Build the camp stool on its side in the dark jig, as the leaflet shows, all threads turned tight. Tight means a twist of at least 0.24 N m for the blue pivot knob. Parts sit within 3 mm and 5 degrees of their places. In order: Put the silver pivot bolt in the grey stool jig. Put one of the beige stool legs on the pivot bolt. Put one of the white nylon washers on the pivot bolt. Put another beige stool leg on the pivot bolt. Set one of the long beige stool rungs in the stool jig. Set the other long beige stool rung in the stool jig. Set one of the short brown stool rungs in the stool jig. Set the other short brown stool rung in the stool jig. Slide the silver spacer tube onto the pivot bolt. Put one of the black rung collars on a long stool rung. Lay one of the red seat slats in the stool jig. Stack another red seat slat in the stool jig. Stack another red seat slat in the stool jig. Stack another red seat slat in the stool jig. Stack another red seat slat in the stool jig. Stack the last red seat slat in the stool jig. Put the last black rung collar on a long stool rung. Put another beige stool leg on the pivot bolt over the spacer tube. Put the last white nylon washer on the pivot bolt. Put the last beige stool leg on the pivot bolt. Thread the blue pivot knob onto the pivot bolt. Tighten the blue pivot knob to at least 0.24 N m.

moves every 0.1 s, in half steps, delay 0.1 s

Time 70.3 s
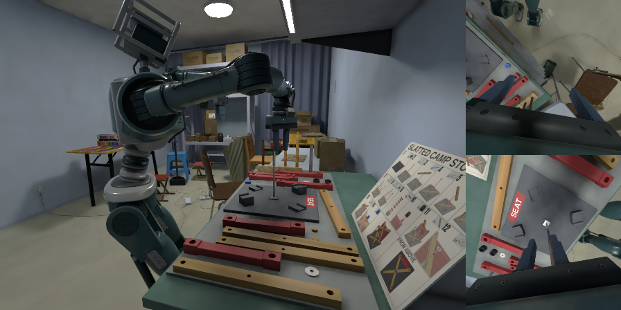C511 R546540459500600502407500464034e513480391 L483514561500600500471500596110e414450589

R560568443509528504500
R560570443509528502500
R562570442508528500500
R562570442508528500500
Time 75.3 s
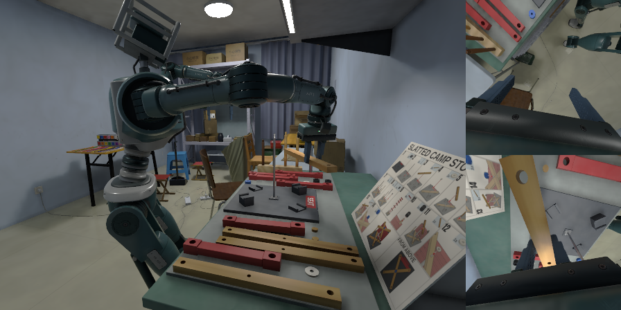C511 R566543438498598520401501485031e509486379 L484514561499600500405499470110e413443583

R461404530500476500500e498462507 L500500500500420500500e500500500
R461410530500476500500e498464509 L500500500500420500500e498500501
R457432531501476502500e499472511 L498502501500420500500e499506504
R456456534501476502500 L500500500500422500500e500500500
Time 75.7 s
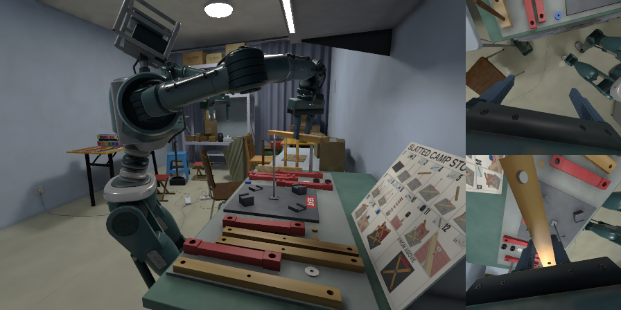C511 R558523444495598519405501469031e508478380 L484514561499600500437499422110e413443583

R459484531501476502500 L500500500500434500500e500500500
R464500527501478502500 L500500500500448500500e499506504
R473506520501484502500 L500500500500470500500
R483504513502490499500
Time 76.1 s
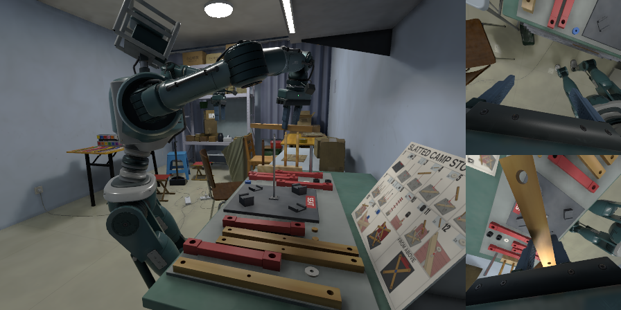C511 R549518451490598517412500453031e509476382 L483514561499600500481500402110e413443584

R492502507
hold
hold
hold
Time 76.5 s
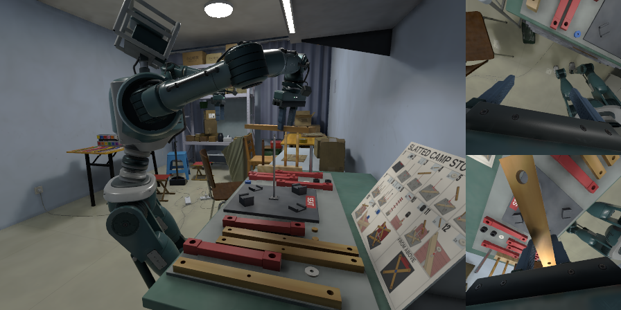C511 R547519452490598517414500449031e509476382 L484514561500600500485500401110e413444584

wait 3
R502508501
R503514503502500499500
R504518505
R501516504502500499500
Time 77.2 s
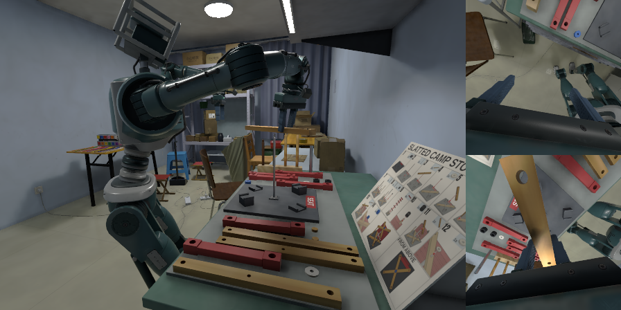C511 R547521453490598518414501449031e509477382 L484514561500600500485500401110e413444584

R501514502
R500512500
hold
hold
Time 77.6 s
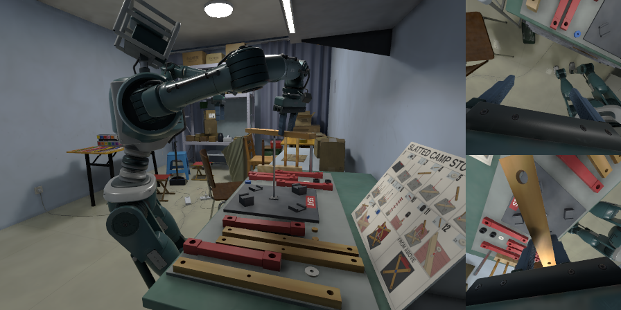C511 R547524453490598518414501449031e509479382 L484514561500600500485500401110e413444584

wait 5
R500508500
R500518500
R500534500
R500550500
